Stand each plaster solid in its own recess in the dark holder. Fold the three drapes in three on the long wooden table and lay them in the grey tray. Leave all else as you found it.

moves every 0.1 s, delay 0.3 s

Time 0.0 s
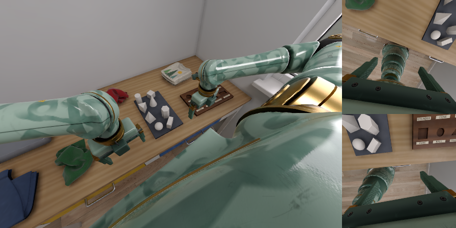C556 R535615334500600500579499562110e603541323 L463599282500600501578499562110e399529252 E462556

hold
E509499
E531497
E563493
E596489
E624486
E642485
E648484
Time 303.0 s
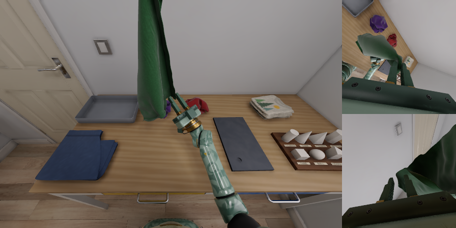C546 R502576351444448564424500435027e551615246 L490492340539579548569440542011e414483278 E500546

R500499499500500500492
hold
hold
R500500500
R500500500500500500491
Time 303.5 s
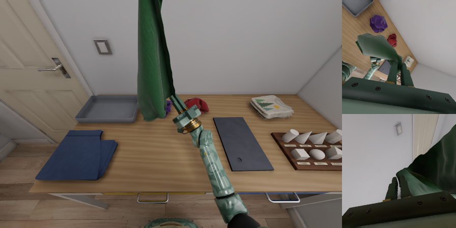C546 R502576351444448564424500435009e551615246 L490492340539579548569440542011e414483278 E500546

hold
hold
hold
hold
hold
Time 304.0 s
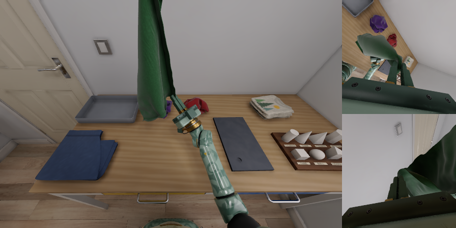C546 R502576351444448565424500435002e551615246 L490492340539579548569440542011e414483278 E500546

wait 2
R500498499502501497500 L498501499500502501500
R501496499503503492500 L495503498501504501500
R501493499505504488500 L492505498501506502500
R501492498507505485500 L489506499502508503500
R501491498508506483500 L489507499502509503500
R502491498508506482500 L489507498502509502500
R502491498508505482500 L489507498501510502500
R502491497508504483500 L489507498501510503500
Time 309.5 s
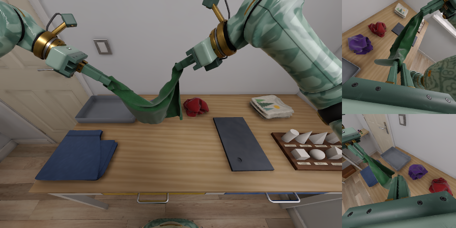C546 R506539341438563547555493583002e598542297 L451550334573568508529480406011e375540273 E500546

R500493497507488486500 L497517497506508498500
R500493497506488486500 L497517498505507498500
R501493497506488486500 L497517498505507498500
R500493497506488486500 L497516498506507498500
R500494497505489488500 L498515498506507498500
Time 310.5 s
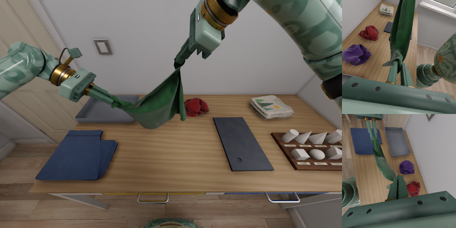C546 R506533338455580540505458590002e590527300 L448567333578563500502498400010e373549269 E500546

hold
L500500500500500500500
L500500500
L500501499
L501504498500500498500
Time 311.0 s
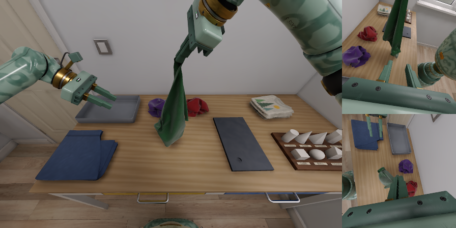C546 R506533338457581540500456590002e589526300 L448569333578562500500500400035e373550269 E500546

R501499499 L502510498500500496500
L504516497500500493500
L505521496500500491500
L505524496500500491500
L504524496500499491500
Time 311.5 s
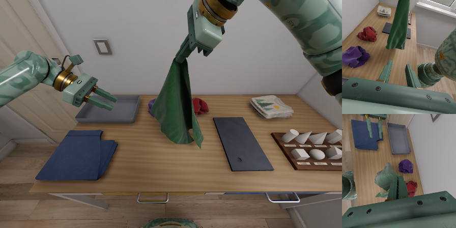C546 R506533338457581540500456590002e589526300 L448572332581559500500500400035e373553268 E500546

L504521496500500491500
L504517497500500493500
L503513497500500495500
L502509498500500496500
L501505499
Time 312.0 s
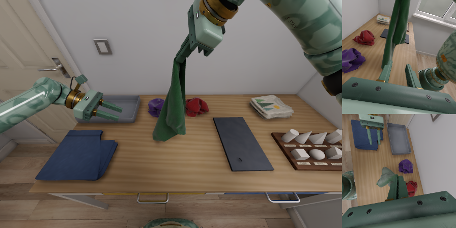C546 R506533338457581540500456590002e589526300 L450584331589545500500500400035e373560264 E500546

hold
hold
L500499499
hold
hold
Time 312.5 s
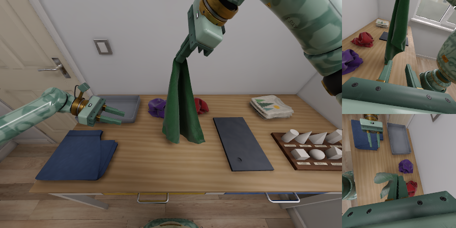C546 R506533338457581540500456590002e589526300 L451587330591541500500500400035e373562263 E500546

hold
hold
hold
hold
hold
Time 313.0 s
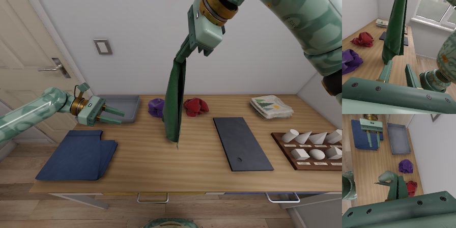C546 R506533338457581540500456590002e589526300 L451587330591541500500500400035e373562263 E500546

hold
hold
hold
hold
hold
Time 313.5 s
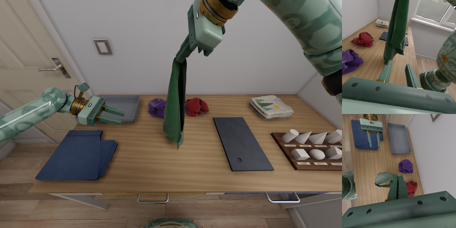C546 R506533338457581540500456590002e589526300 L451587330591541500500500400035e373562263 E500546

hold
hold
hold
hold
hold
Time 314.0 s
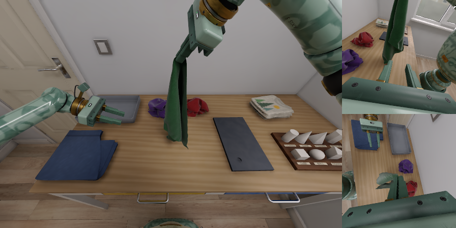C546 R506533338457581540500456590002e589526300 L451587330591541500500500400035e373562263 E500546

hold
hold
hold
hold
hold
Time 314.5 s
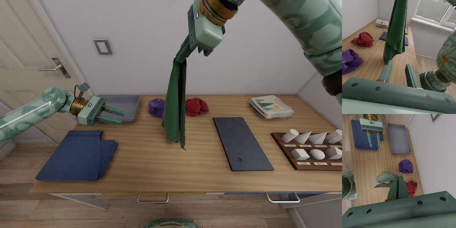C546 R506533338457581540500456590002e589526300 L451587330591541500500500400035e373562263 E500546

hold
hold
hold
hold
hold
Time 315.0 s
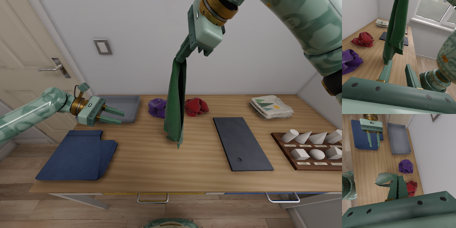C546 R506533338457581540500456590002e589526300 L451587330591541500500500400035e373562263 E500546

hold
hold
hold
hold
hold
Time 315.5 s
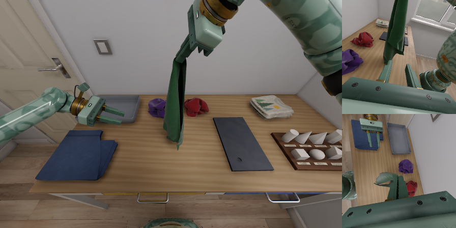C546 R506533338457581540500456590002e589526300 L451587330591541500500500400035e373562263 E500546

hold
hold
hold
hold
hold
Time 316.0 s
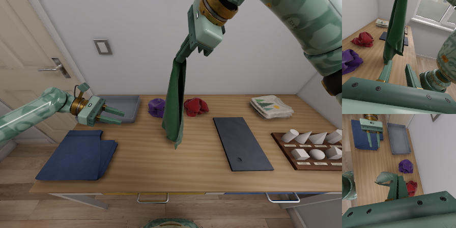C546 R506533338457581540500456590002e589526300 L451587330591541500500500400035e373562263 E500546

hold
hold
hold
hold
hold
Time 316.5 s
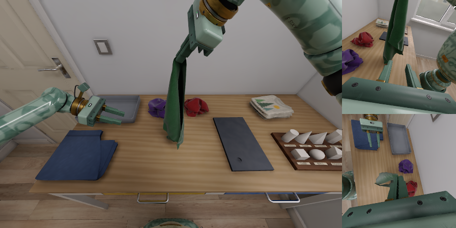C546 R506533338457581540500456590002e589526300 L451587330591541500500500400035e373562263 E500546

hold
hold
hold
hold
hold
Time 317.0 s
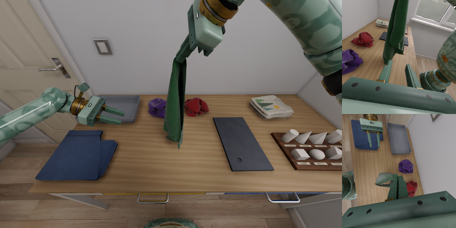C546 R506533338457581540500456590002e589526300 L451587330591541500500500400035e373562263 E500546

hold
hold
hold
hold
hold
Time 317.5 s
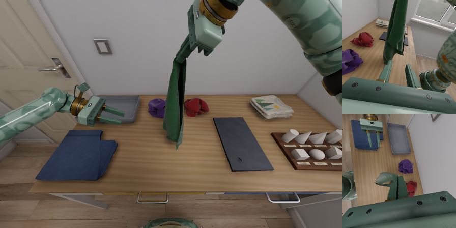C546 R506533338457581540500456590002e589526300 L451587330591541500500500400035e373562263 E500546

hold
R500499500501498499500
R500498500502495498500
R500498500504492496500
R500497500506489495500
R500497500507487494500
R500497500508486493500e494504503
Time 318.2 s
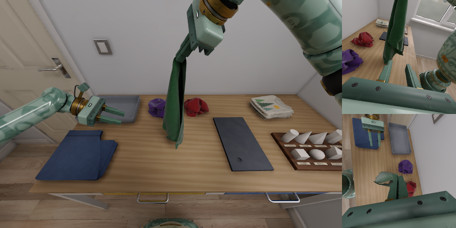C546 R506532338457581539493454588002e589526300 L451587330591541500500500400035e373562263 E500546

R500496501508486493500
R500496501508486493500
R500496500508486493500
R500497500508485493500
R500497500508485493500
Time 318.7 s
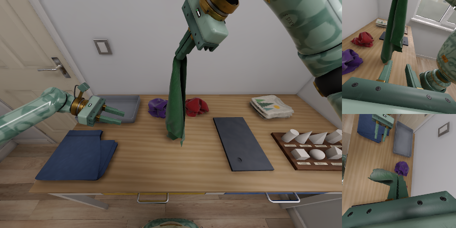C546 R506530339457581539466445576002e587528301 L451587330591541500500500400035e373562263 E500546

R500496501508486493500
R500496501508486493500
R500496500508485493500
R500496500508485493500
R501496500508486493500
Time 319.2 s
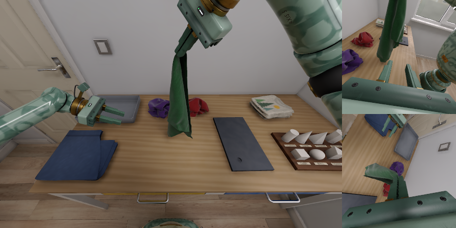C546 R506529339457581539441441555002e585529302 L451587330591541500500500400035e373562263 E500546

R500497501508486493500e493506503
R500496500508485493500 Le499497500
R500496501508485493500
R500496500508486493500
R500497500508486493500
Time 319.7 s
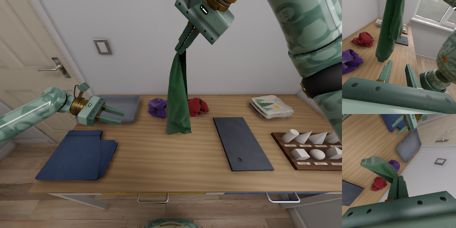C546 R506527340456581539422444528002e582530303 L451587330591541500500500400035e373562263 E500546

R500496500508486493500
R500496501507487493500
R500497500507488494500
R500498500505491496500
R500498500504493497500
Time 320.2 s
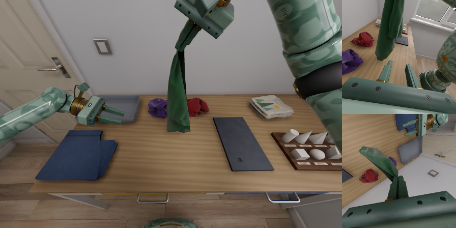C546 R506526340457581539412453499002e580531304 L451587330591541500500500400035e373561263 E500546

hold
R500499499
hold
hold
hold
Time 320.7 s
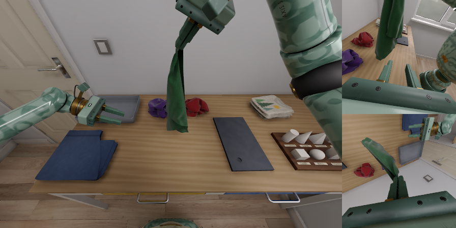C546 R506525341457581540410458487002e579532304 L451587330591541500500500400035e373561263 E500546

hold
hold
hold
hold
hold
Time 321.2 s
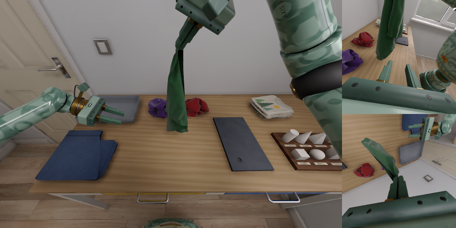C546 R506525341457581540410458488002e579532304 L451587330591541500500500400035e373561263 E500546

hold
hold
hold
hold
hold
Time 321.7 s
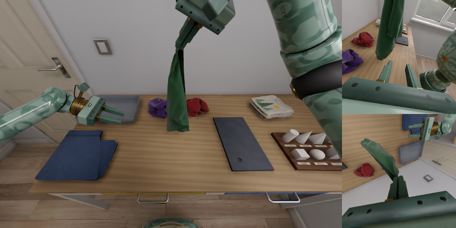C546 R506525341457581540410458488002e579532304 L451587330591541500500500400035e373561263 E500546

hold
hold
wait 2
Re503497499
Re512485495
Re519475491
